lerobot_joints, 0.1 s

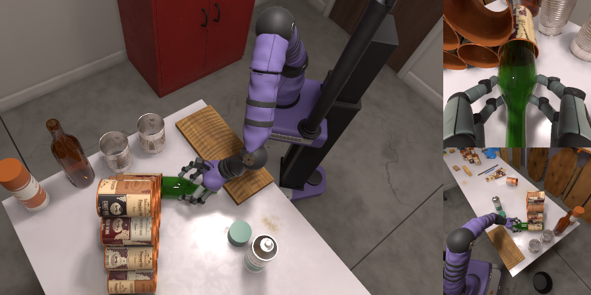R joints -57 34 26 109 96 -53 42, 337 498 41, 69 19 -70, 18 -98 -9, 63, tips 18 -39 146, 18 40 146, -18 26 144, -18 -26 144. Torso joints 506. Camera 265 919 1000, -1 -52 -85, -98 -14 10
{"j1.pos": -56.7, "j2.pos": 34.1, "j3.pos": 26.1, "j4.pos": 109.5, "j5.pos": 96.0, "j6.pos": -52.6, "j7.pos": 41.9, "grip.pos": 50, "thumb_x.pos": 18.2, "thumb_y.pos": -38.7, "thumb_z.pos": 146.1, "index_x.pos": 18.4, "index_y.pos": 40.3, "index_z.pos": 146.4, "middle_x.pos": -18.4, "middle_y.pos": 25.7, "middle_z.pos": 144.1, "ring_x.pos": -18.4, "ring_y.pos": -25.9, "ring_z.pos": 144.4, "t1.pos": 505.7}

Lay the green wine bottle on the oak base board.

{"j1.pos": -57.4, "j2.pos": 33.8, "j3.pos": 26.5, "j4.pos": 110.1, "j5.pos": 96.5, "j6.pos": -53.2, "j7.pos": 42.6, "grip.pos": 37, "thumb_x.pos": 18.2, "thumb_y.pos": -31.6, "thumb_z.pos": 145.1, "index_x.pos": 18.4, "index_y.pos": 29.3, "index_z.pos": 145.4, "middle_x.pos": -18.4, "middle_y.pos": 24.7, "middle_z.pos": 144.1, "ring_x.pos": -18.4, "ring_y.pos": -23.9, "ring_z.pos": 144.4, "t1.pos": 505.7}
